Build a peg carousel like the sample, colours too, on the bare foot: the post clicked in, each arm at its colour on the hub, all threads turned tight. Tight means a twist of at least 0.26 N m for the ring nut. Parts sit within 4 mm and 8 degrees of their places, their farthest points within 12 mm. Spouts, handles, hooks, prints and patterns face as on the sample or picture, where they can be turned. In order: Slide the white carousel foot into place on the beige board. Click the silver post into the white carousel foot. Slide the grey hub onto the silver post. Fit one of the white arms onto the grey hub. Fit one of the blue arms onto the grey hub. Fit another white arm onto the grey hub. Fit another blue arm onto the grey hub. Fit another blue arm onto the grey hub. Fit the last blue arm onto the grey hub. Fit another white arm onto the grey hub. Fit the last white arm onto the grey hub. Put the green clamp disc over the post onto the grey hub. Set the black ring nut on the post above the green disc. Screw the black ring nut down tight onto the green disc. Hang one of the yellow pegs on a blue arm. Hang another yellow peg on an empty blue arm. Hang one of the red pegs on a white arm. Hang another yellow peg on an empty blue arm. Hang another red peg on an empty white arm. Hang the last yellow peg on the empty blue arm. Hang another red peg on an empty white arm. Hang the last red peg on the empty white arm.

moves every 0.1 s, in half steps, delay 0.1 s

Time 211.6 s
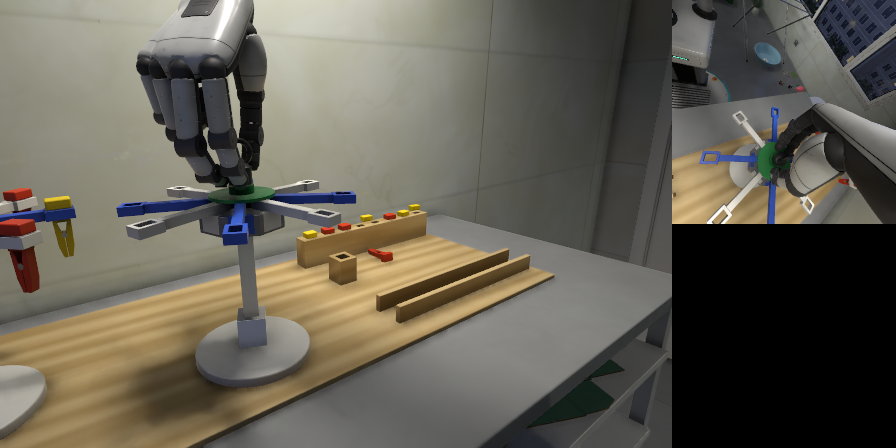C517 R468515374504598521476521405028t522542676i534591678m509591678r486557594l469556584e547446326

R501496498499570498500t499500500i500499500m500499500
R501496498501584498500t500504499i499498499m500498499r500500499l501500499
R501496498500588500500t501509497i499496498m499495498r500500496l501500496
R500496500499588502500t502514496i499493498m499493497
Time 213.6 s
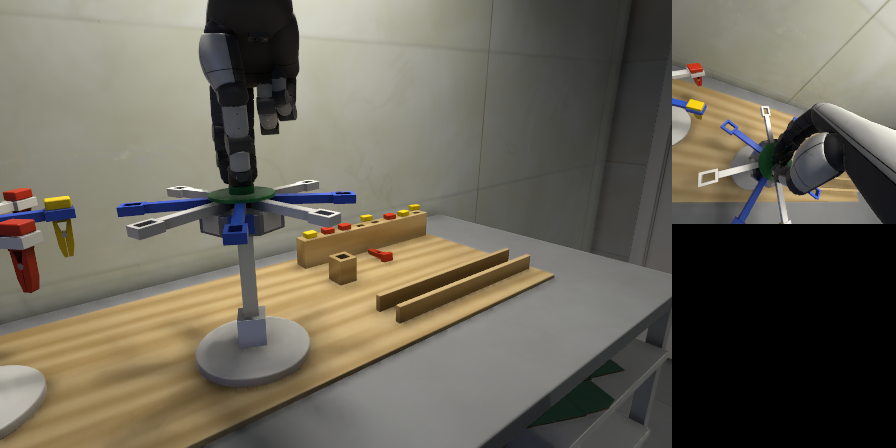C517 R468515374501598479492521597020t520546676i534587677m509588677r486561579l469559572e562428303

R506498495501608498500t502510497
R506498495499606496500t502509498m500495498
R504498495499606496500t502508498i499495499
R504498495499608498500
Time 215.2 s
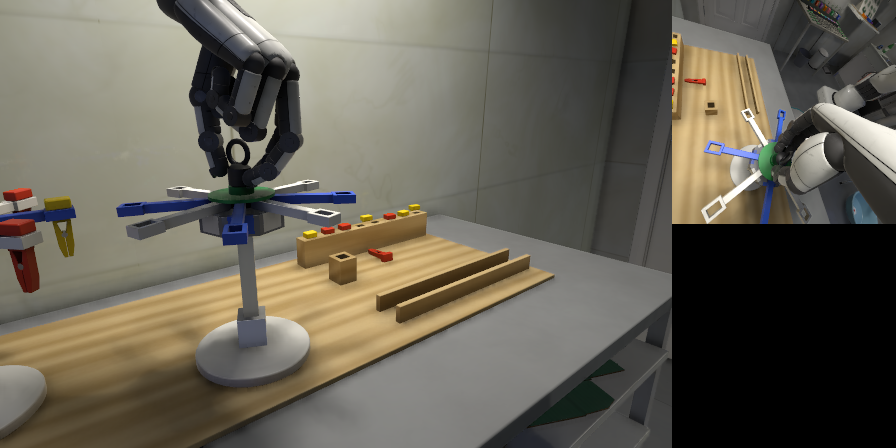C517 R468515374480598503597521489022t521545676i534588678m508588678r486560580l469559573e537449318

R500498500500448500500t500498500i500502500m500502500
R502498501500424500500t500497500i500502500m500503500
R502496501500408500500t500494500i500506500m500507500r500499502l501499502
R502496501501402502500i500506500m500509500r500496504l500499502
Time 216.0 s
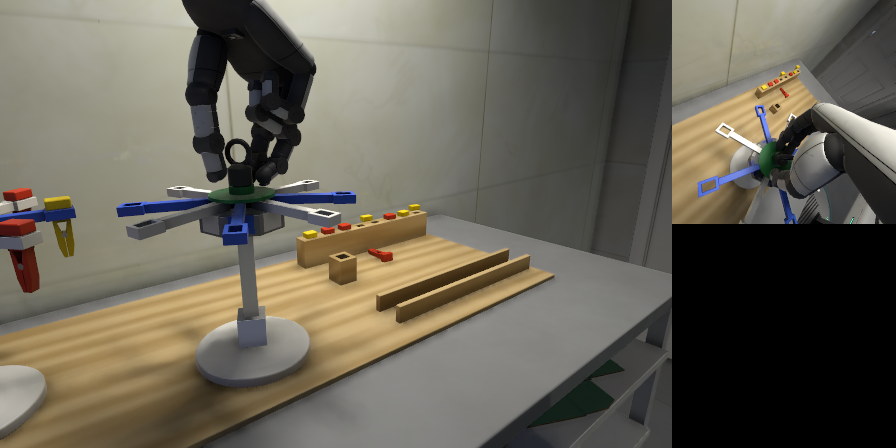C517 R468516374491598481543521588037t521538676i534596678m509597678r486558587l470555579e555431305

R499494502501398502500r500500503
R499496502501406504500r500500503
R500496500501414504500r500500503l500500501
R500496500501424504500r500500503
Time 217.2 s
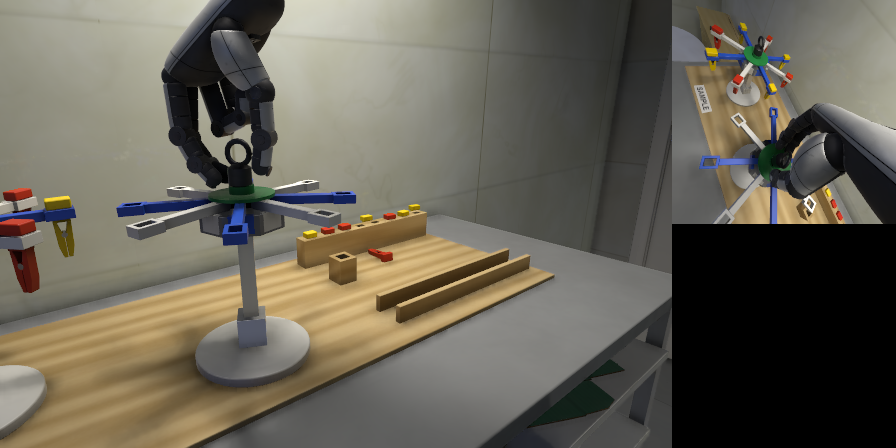C517 R468515374521598497404521520038t521537676i534596678m509596678r486557594l469555584e565429309

R504498495496428501500
R506498495496426501500
R506498495496422501500
R504498495496416499500
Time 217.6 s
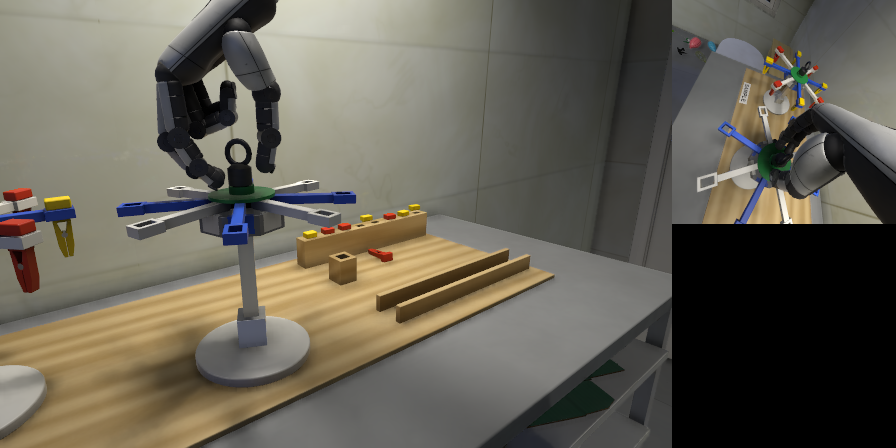C517 R468515374519598508408521467038t521537676i534596678m509596678r486557594l469555584e559433316

R504498495496414499500
R505500497496416499500
R507500498497418497500t500502500i500497500m500498500
R505498497497428497500t500505500i500494500m500495500
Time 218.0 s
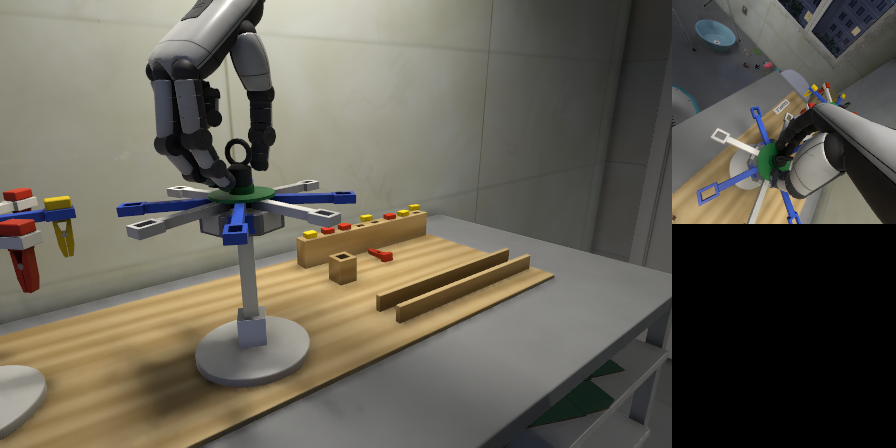C517 R468515374510598519447521418037t521537676i534596678m509596678r486557594l469555584e550442324

R505498497497442497500i500494500
R503498497497486497500t500504500i500494500m500495500
R501498496497536497500t500504500m500495500
R501498498499568498500t501500500i500498500m499500500
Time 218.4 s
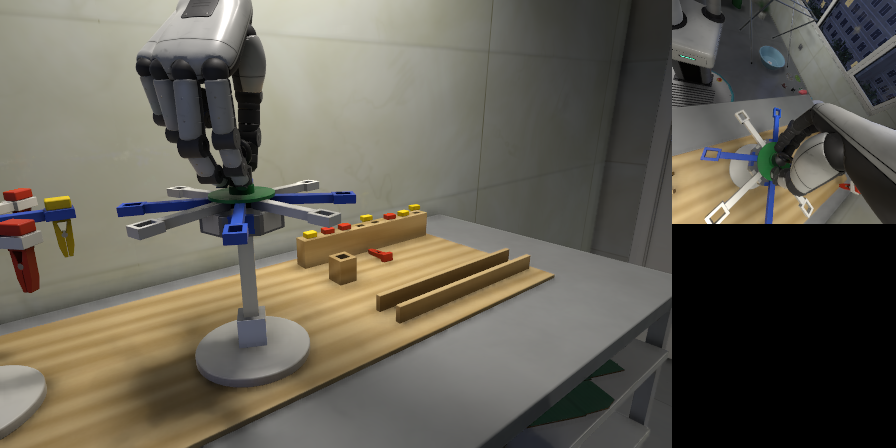C517 R468515374506598520470521407025t521543676i534589678m509590678r486557594l469555584e547445326

R500498500501582498500t501505499i499496499m499498499r500500499l501500499
R500496500500588500500t501510497i499494498m500495498r500500496l501501496
R500494500501588502500t501514496i499493497m500493497
R500494500501588502500m500495498r500500496l501501496
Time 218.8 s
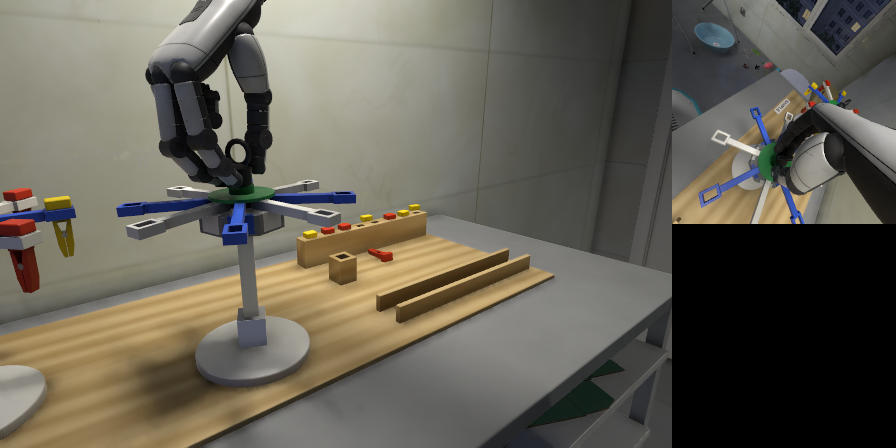C517 R468516374518598512423522440020t521545676i534586678m509588677r486557591l470556582e556436320

R500494500503584503500i498493498m500494498r500500496l501501497
R500494500503580503500t502512497r500500496l501501497
R500492500503578503500r500501496l500501497
R499494502503572503500m499495498r500501496l500501497
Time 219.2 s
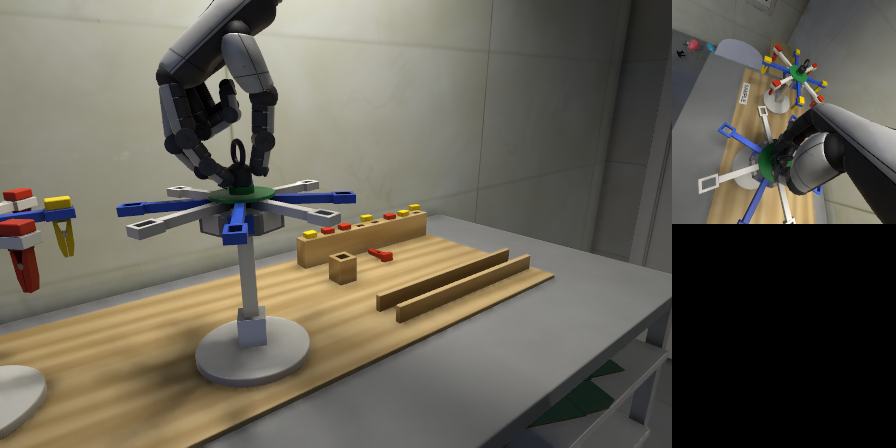C517 R468516374522598499402522497019t521546676i534585678m509587677r486557586l470557577e563430311

R501494502502568501500
R501492502502568501500t502511498i499495499m500497499r499501496l500501497
R501494502504568501500t502510498
R504494501504568499500t502509498i499496499r499501497
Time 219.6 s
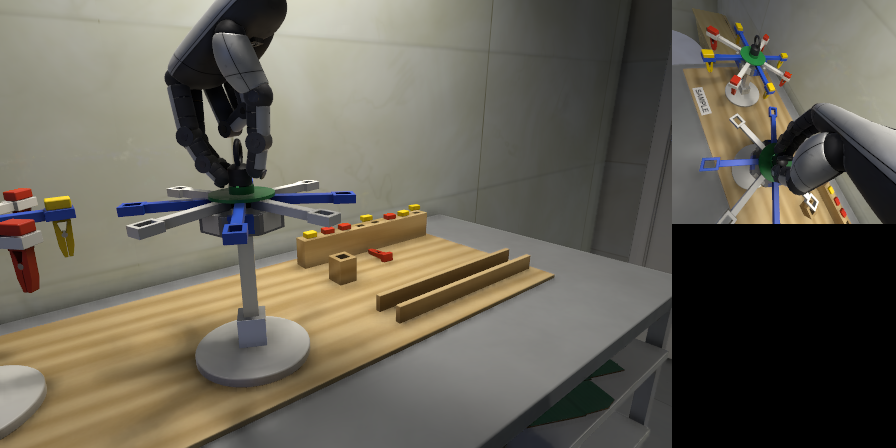C517 R468516374518598489414521546020t521545676i533585678m509587677r486559582l470559574e567427306

R504494501502568499500t502506498i500497499m500498499r500502498l500500499
R503494503502570499500t502504499i500498499m500499499
R506496502502572499500t502502500i500499500r500501501l501500501
R506496502502576499500m500499500r500500503l501499503
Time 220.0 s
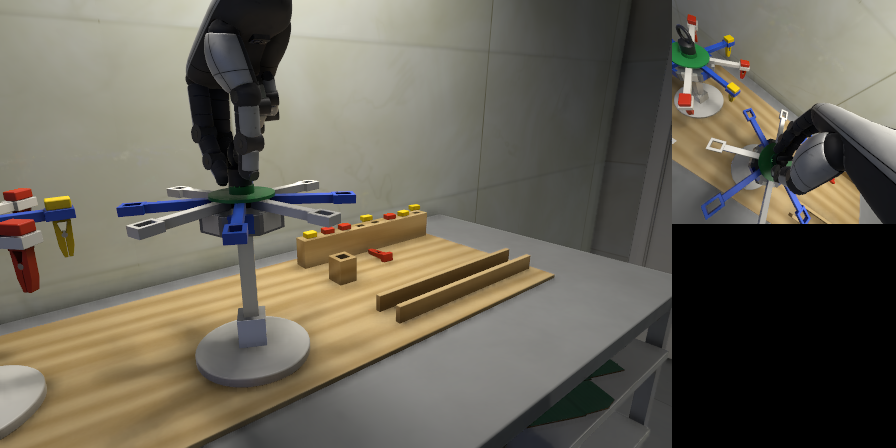C517 R468516374510598482448521583021t521545676i534586678m509588677r486560579l469559572e566426303

R504496499501584498500t502504499i499498499
R505496497501592496500t501503499r500499502
R505498497501600496500t501502499i499498499r500499502l501499502
R506498495501604496500r500499502
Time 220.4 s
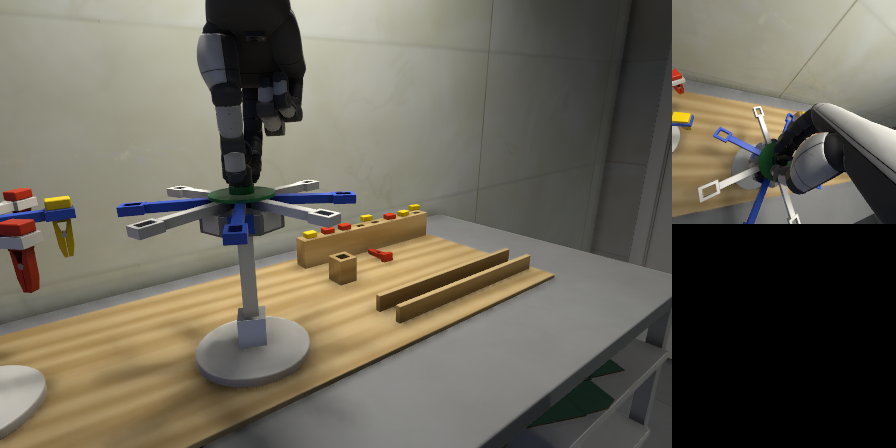C517 R468515374496598479510521597021t521545676i534587678m509588678r486559583l469558575e559429304

R506498495499604496500t501504499i499497499m500498499
R504498495499606498500t502507499i499495499m500496499r499501499l500501499
R504498495499606498500t502508498m500496498r499501497l500501498
R504498495499606498500r500501496l500501497
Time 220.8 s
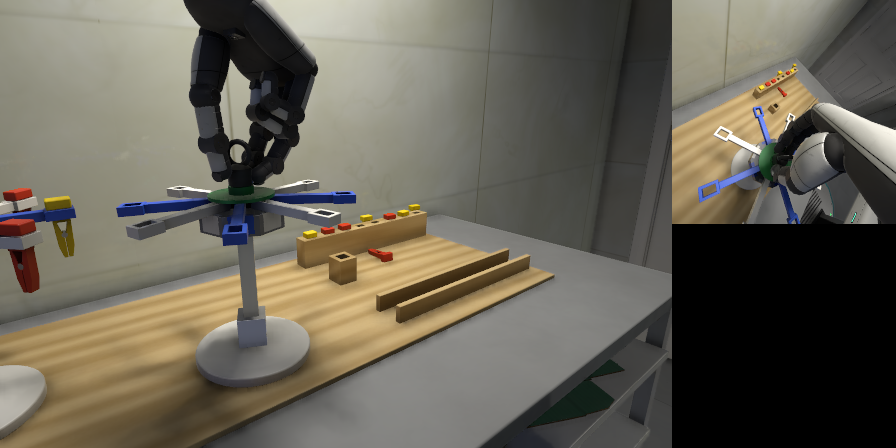C517 R468515374483598488576521561020t522546676i534587678m509588678r486559584l469558576e546438310

R504498495499602498500t501505499i499496499r500501497l500501497
R504498495498590499500t501503499m500497499
R503498497498570499500t501502499i500497499l501500500
R503498497496540499500m500498499r500500501l501499501
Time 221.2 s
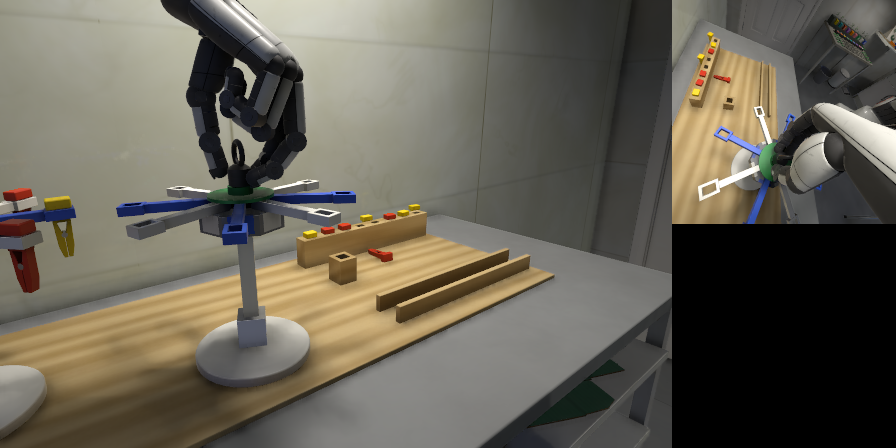C517 R468516374479598502598521498021t521546676i534587678m509589678r486560580l469559573e537448317

Rr500500502l501499502
Rt501504499i499497499m500497499r500500501
Rt501505499i499496499l501500500
Ri499497499r500500499l500501499
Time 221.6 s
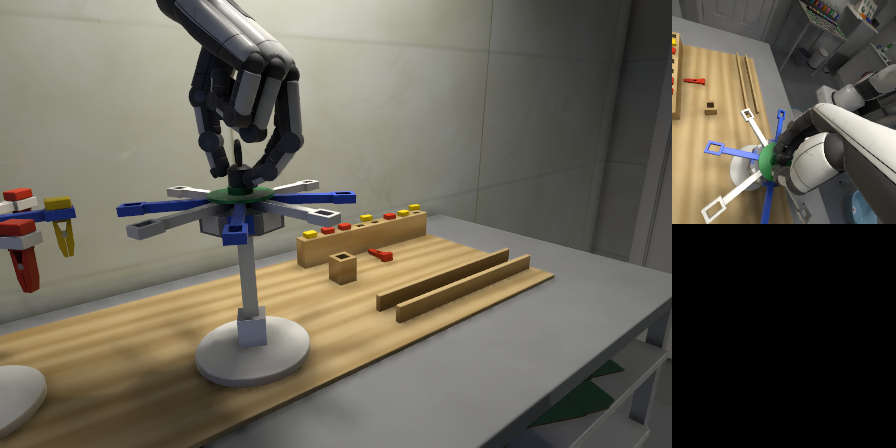C517 R468516374480598503597520486021t521545676i534586678m509588678r486560582l469558575e536450319

R502498499500496500500t500502500i500499500m500499500l500500499
R502498499500490500500t500499500i500501500m500501500r500500501l500500501
R502496499499472502500t500498500i500502500m500502500r500500501
R502498499499450502500t500498500i500502500m500503500
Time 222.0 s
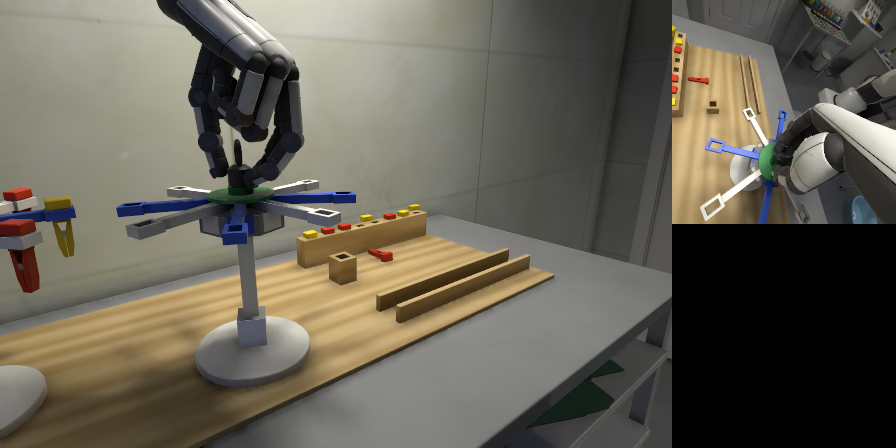C517 R468516374480598501598520496023t522544676i534588678m509589678r486560582l469558575e537448317

R502498499499426502500t500497500i500502500m500503500
R500498500502408501500t500495500i500506500m500506500r500500501l500499501
R500496500502400501500i500507500r500499503l500499502
R500494500501398502500t500497500
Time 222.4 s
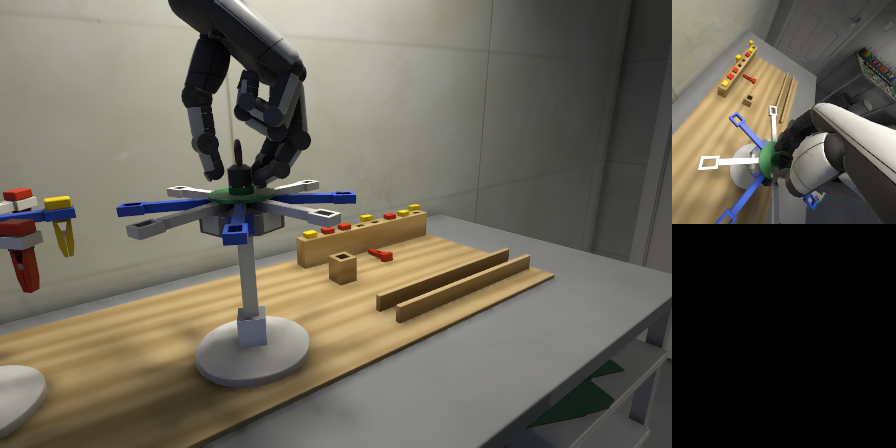C517 R468516374484598488580520556034t521539676i534594678m509595678r486559584l469558576e545438310

R501494502501396502500t500498500r500499503l502497505
R501494502501396502500r500500503l501498505
R499494502501396502500r500500503l501498504
R499494502501400502500r499500503l500500503
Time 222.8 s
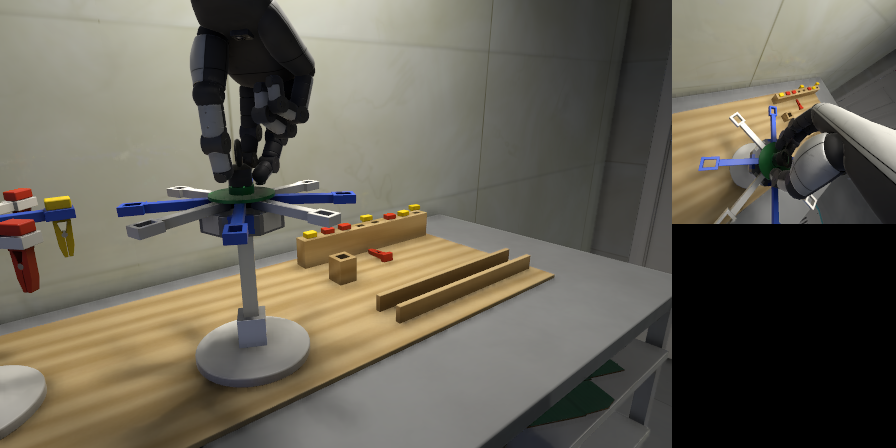C517 R468516374497598479517521596037t521538676i534596678m509596678r486559588l470555581e558430304

R500496500501406502500r499500503l501500503
R500496500501414504500r500500503
R500496500501420504500
R501496498501430504500r500499502
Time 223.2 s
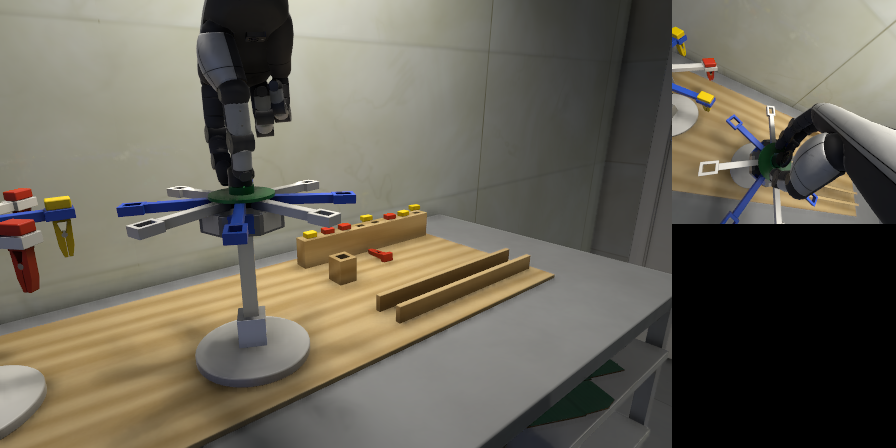C517 R468515374511598482453521585037t521538676i534596678m509596678r486559592l470555584e565427303

R501496496499432504500t500499500i499498499r500498502
R503498497499436504500t500503500i499493499m500496500r500499502
R503498497499440504500i500495500
R503498497499474502500i500496500m500496500
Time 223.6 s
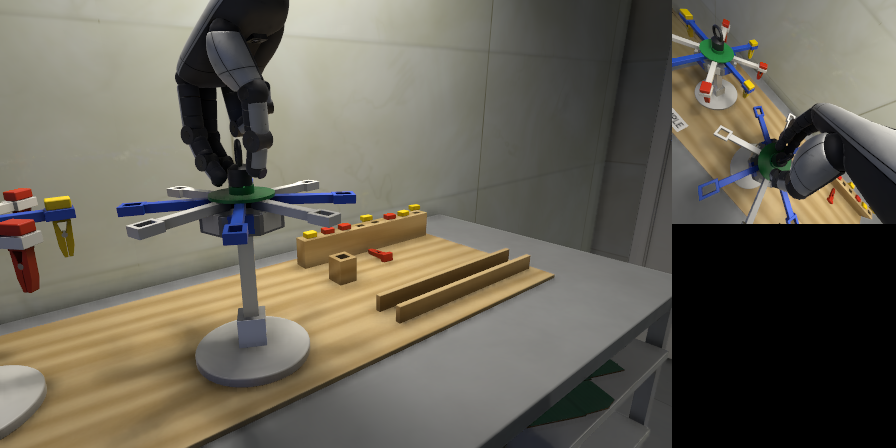C517 R468515374518598489418521553031t521540676i534591678m509593678r486557594l470555584e567427305

R501496502499524502500t500503500i500496500m500495500
R503496503499556502500i500497500
R503498503500568500500t500503500
R504498501500572500500t500503500
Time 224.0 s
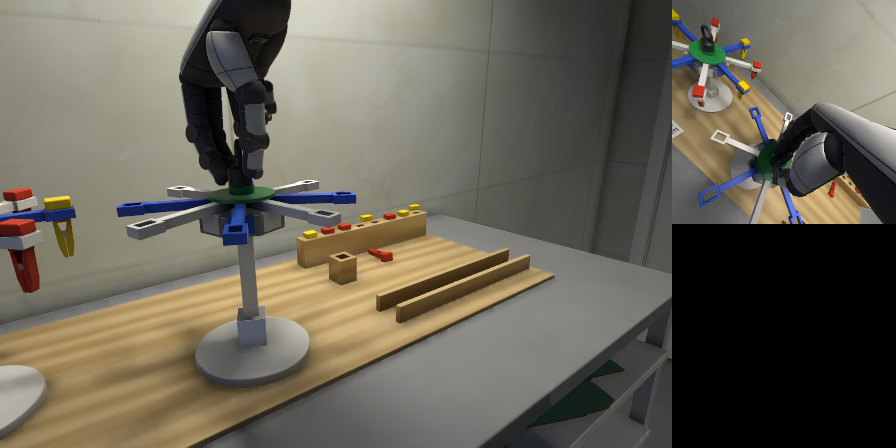C517 R468515374513598484438521575024t521543676i534588678m509588678r486557594l470555584e567426304

R504498501501574498500t500499500
R506498500501578498500t501504499i499498499m500497499r500500498l500501499
R504500499501586498500t501509498i499495499m500495498r500500496l500501497
R505500497501596496500t502513496i499493498m500493497r500500496l501501496
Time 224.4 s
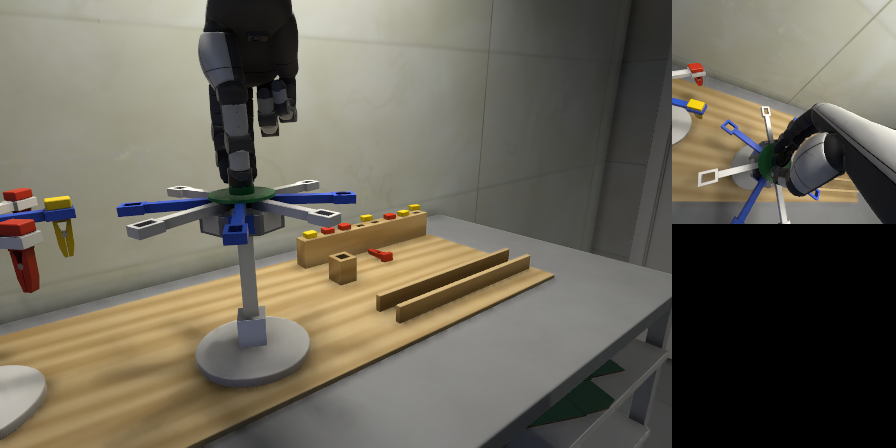C517 R468515374500598479491521597022t521544676i534587678m509587677r486557592l470556583e563427303

R506500495501604496500t501512497r500500496l501501496
R506500495501608496500i499493498m499493498r500500496l501501496
R504500493499608498500r500500496l501501497
R504500493499608498500r500501496l500501497
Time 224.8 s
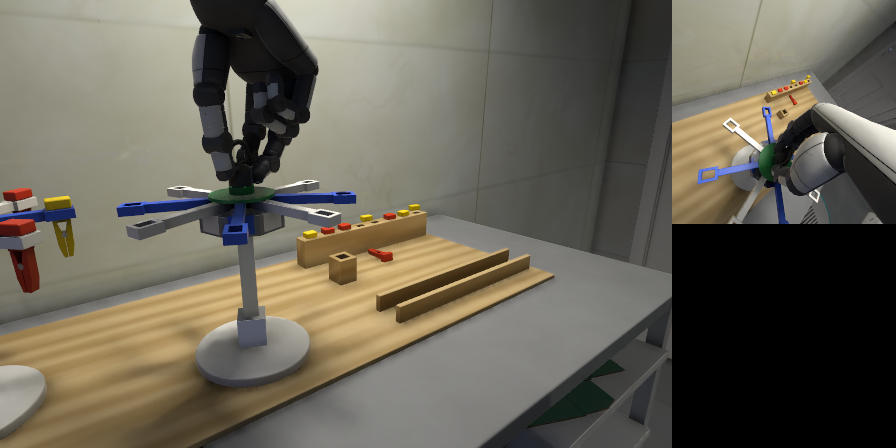C517 R468515374485598486563520575020t521545676i534586678m508587678r486557587l470557578e551434307

R504500495497606497500m500493497r500501496l500501497
R502500494496608499500
R502500494498594499500r499501496l500501497
R501500496498578499500
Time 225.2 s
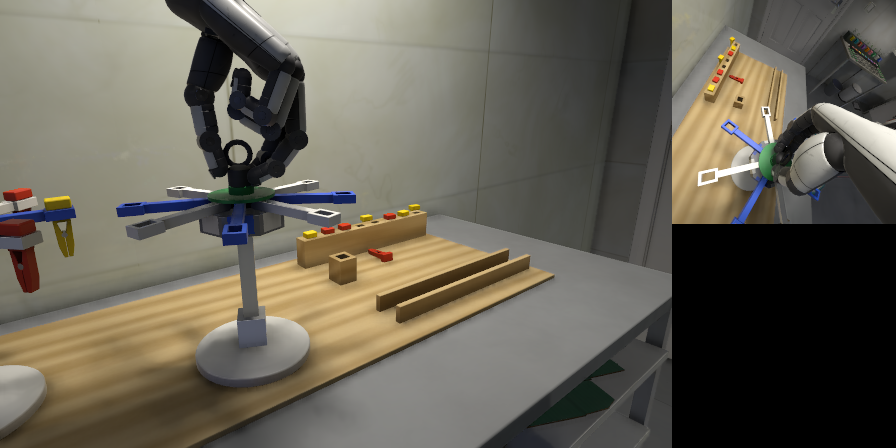C517 R468515374480598500597520509020t521546676i534586678m509587678r486558582l470558574e539445315

R501500496496552501500
R502500499498522501500r500502498l500501499
R502500499498506501500
hold
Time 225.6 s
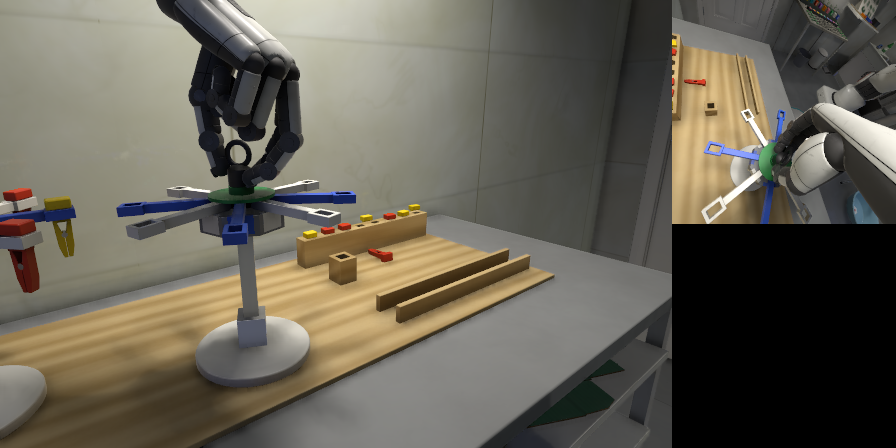C517 R468515374480598504597520486020t521546676i534586678m509587677r486560580l469560572e536450318

hold
R501498498499496502500t501505499i499496499m500496499
R501498498499488502500t501500500i500500501m500500501
R501500498500470500500t500499500i500501500m500501500
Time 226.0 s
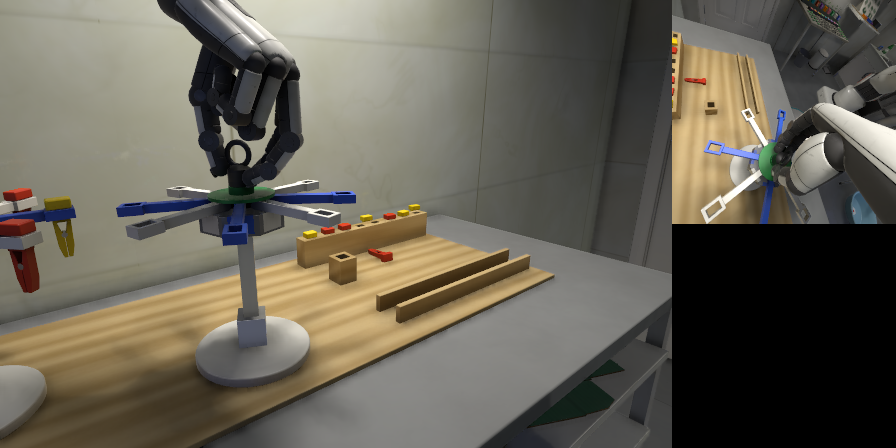C517 R468515374480598502597520490021t521545676i534587678m509587678r486560579l469560572e537449318

R501500498500450500500t499498500i500501500m500502500
R500500500499428502500i500502499m500503499
R500498500499412502500t499497500i500503500m500504500
R502496501501404502500t500495500i500507499m500508500r500498505l501497503
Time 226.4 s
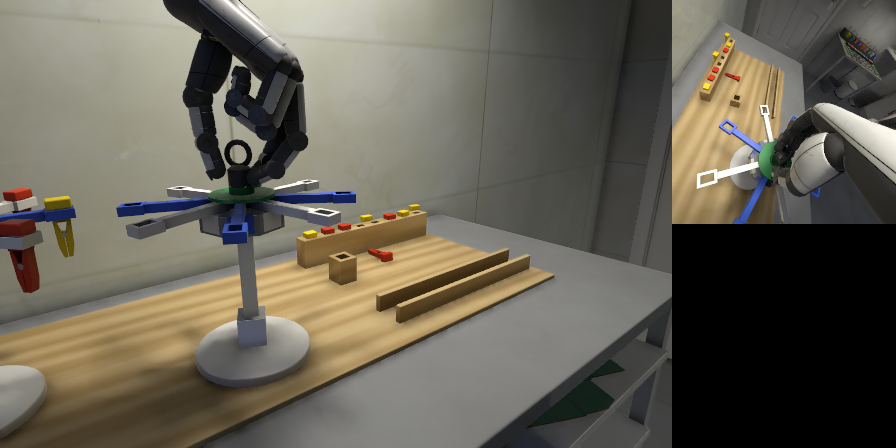C517 R468516374482598491590521539026t521543676i534590678m509589677r486560579l469560572e542442312

R501496502501402502500i499507500m500509501l500498504
R499496502501400502500t501497501i499504500r500497506l501497508
R500494500501402502500m500501501r500499508l500499505
R502494501501404502500i500499500m500498500
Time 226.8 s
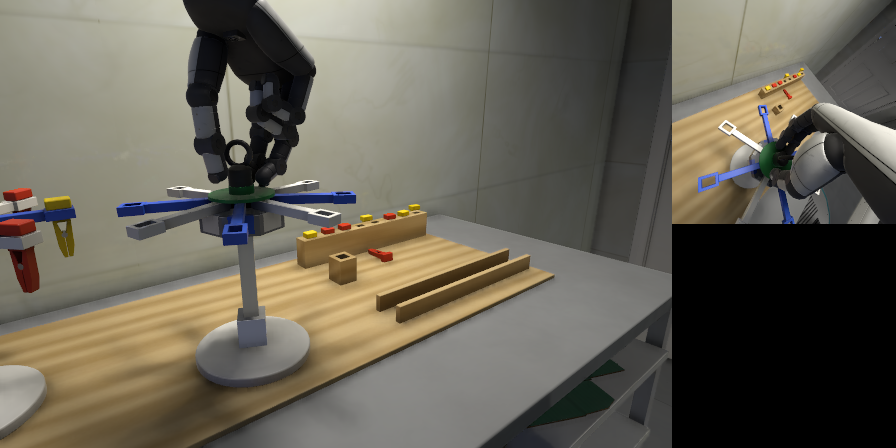C517 R468516374492598480539521589038t521538677i533596678m509598678r486557587l469556580e554432306

R501494502501402502500t500499500r500501505l501500502
R499494502501406504500r500500503l501500502
R500494500501414504500l501500502
R500496500501420504500r500500502l500500502
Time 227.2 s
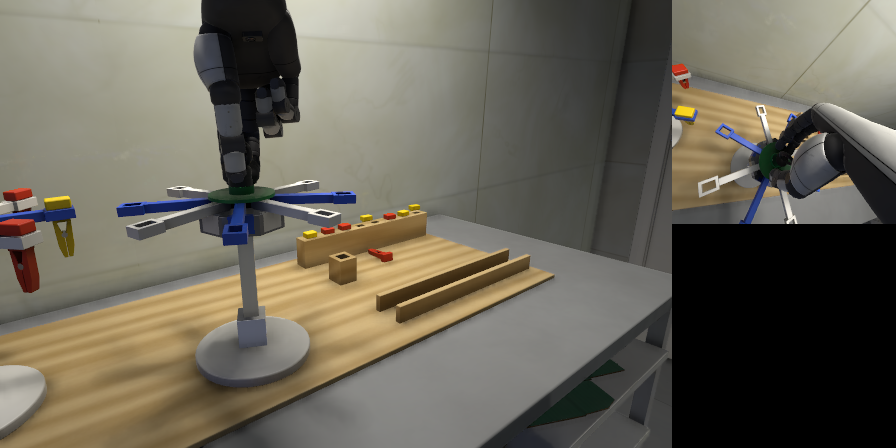C517 R468516374507598479471522593037t521537677i534596678m509596678r486557593l470556582e564427303

R500496500501428504500l500500502
R501496498501432504500l500499502
R501496498499432504500
R501496498499432504500
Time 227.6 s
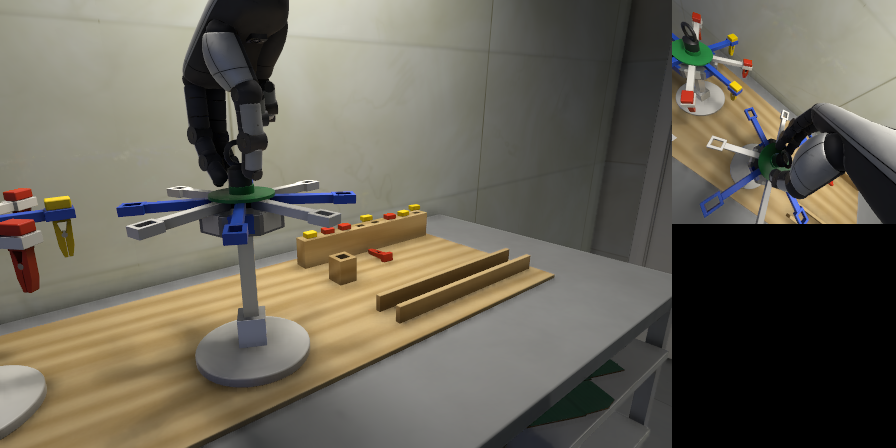C517 R468515374516598486427521565037t521537677i534596678m509596678r486557594l469555584e567427304

R501496498499432502500
R503498497498434501500
R504498495498434501500
R504498495498432501500
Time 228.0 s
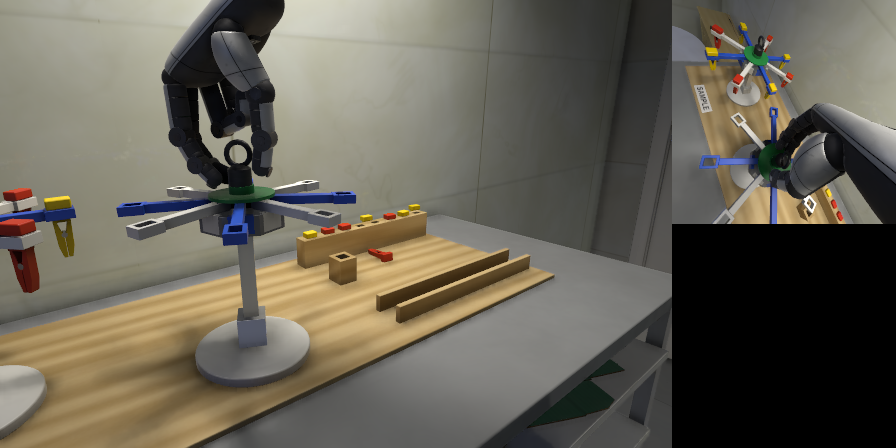C517 R468516374521598496404521520037t521537677i534595678m509596678r486557594l469555585e565428309

R503496497498430501500
R505498497496432501500t500504500i500496500m500496500
R505498497496436501500t500505500m500495500
R505498497498460501500t500505500i500496500
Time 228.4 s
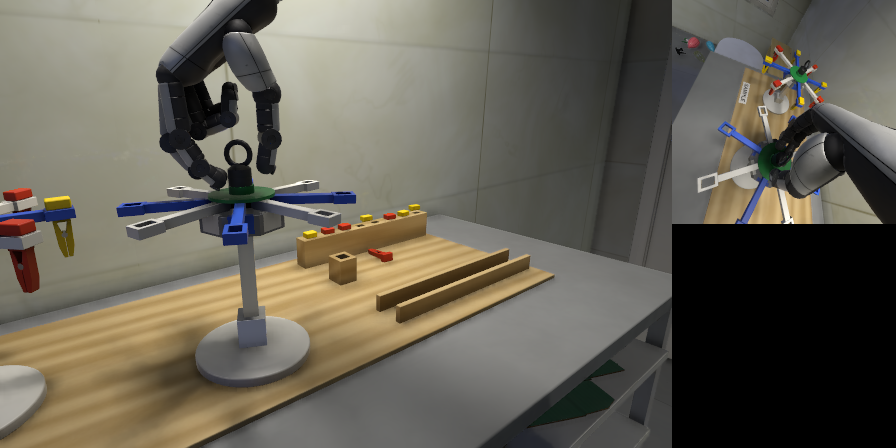C517 R468516374520598507407521470031t521540677i534592678m509592678r486557594l469555585e560432315

R502498499498508499500t500504500i500496500m500495500
R500496500498546499500t500504500i500496500
R500496500498566499500t500503499i500499499m500499499r500500499l501500499
R502496501500574500500t501508498i499497499m500497499r500500496l501501497
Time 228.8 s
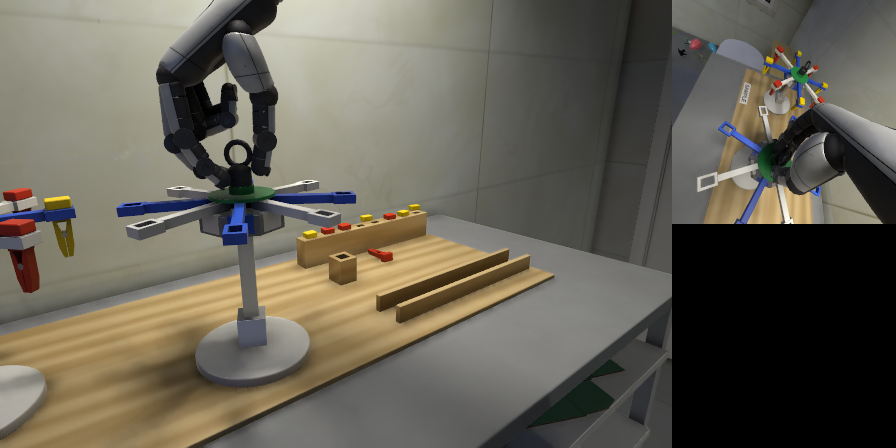C517 R468516374521598501403521493023t521544677i534589678m509588678r486557594l470555584e562430313

R502496501502574501500t502513497i499494499m500494498l501501496
R500496500502570501500t502513497i499493499r500500496l501501496
R501496502502570501500t502513496m500494497r500500496l501501496
R502496501502568501500i499494498m500494498r500500496
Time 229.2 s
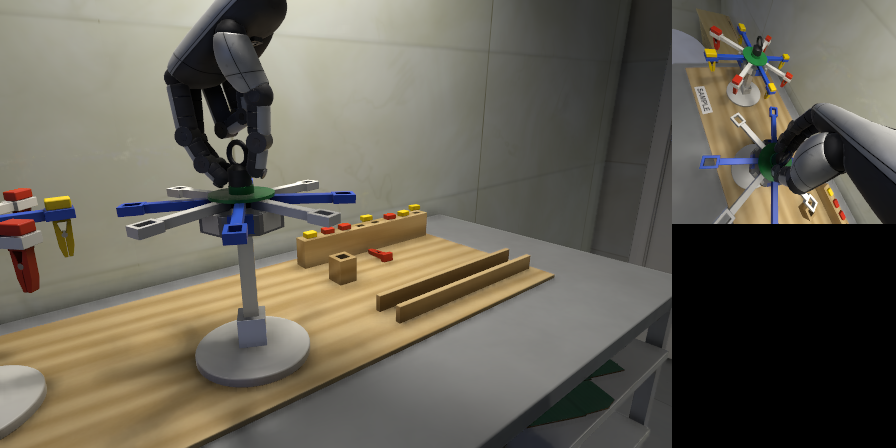C517 R468516374518598489413521544020t520546676i533587678m509587677r486557589l470557579e566427307

R504496501502568501500t503512497m500495498r499500496l500501497
R504496501502568499500i499495498r499501496l500501497
R504496501503570497500t503513497m500494498r500501496l500501497
R504496501503574497500r500501496l500501497
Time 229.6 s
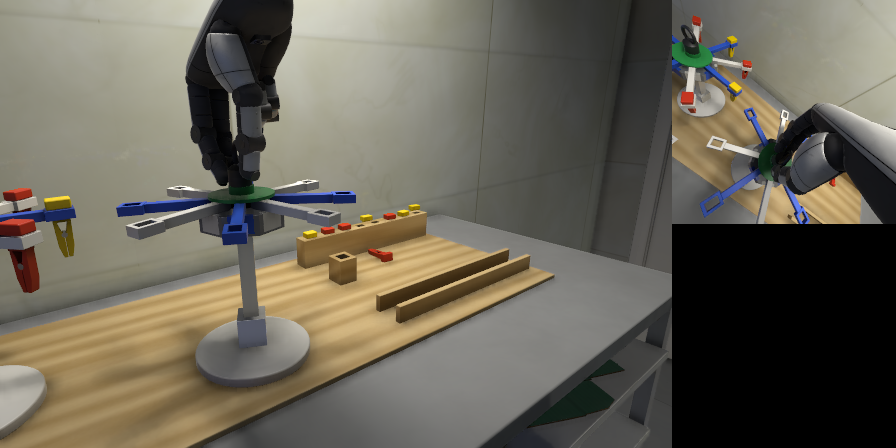C517 R468516374509598482452521585020t521546676i534588677m509587677r486558583l470558575e567426303

R504496499501578498500
R504498499501584498500t502512497r499502497l500501498
R504498499501592496500
R503498497501600496500t502511497i499495499m500495498
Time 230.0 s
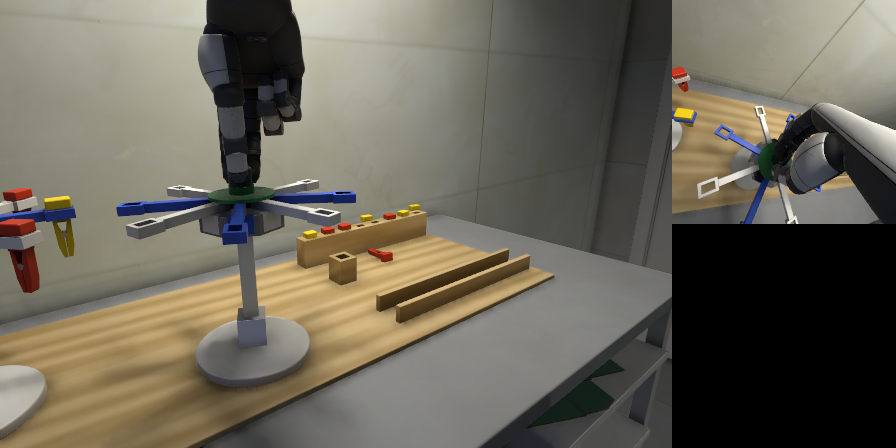C517 R468516374498598480505520598020t521546676i534588677m509587678r486560580l469559573e561428303

R504498495499600498500t502510497r500502499
R504498495499600498500
R503500497499602498500t503509498
R504500495499602498500
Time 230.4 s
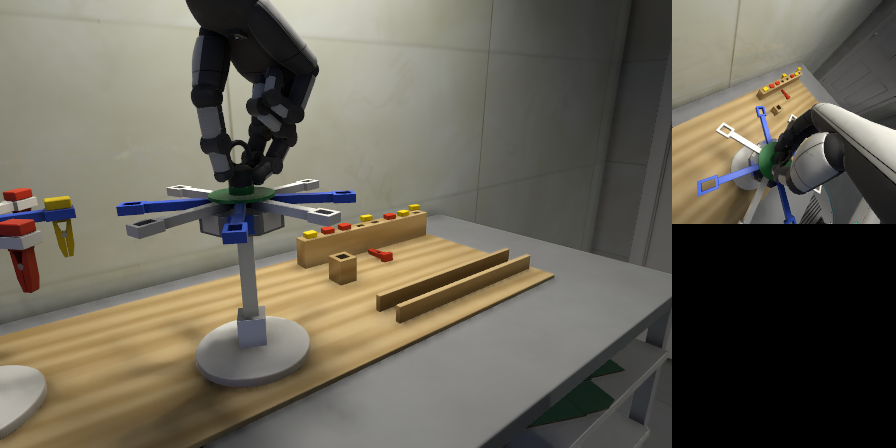C517 R468516374484598487571520567021t521546676i534588678m509587678r486561579l469559572e549435308

R503500497499602498500
R501500496496600499500
R503500497496586499500t502508498
R502500499498566499500
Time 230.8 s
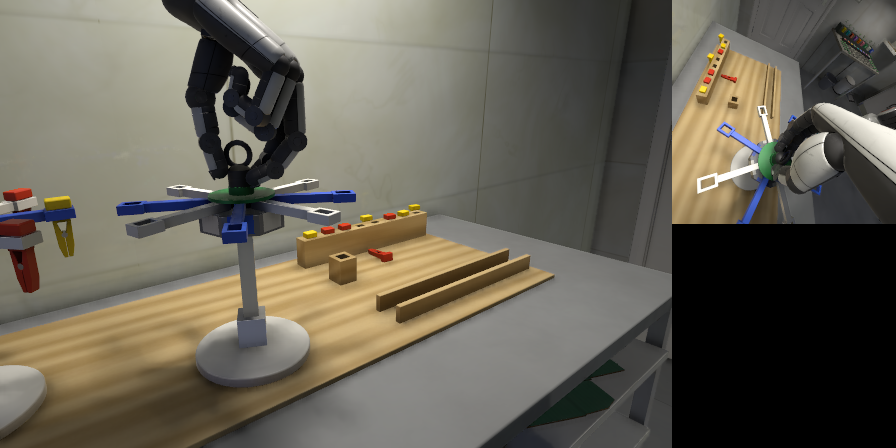C517 R468516374480598500598520504020t521546676i534588678m509587678r486561579l469559572e538447316

R502498499498540501500i499495499
Rt502507498
hold
R502498499500500500500m500496498
